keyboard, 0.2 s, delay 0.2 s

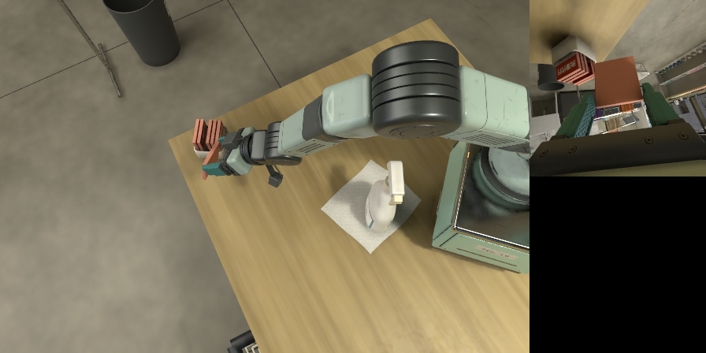R -192 848 406, -73 65 23, -40 -13 -91, 71. Camera 1035, -9 92 38, 100 10 0

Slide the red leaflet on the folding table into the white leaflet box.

> a15 r1 w34 i4 q6 l5 x2
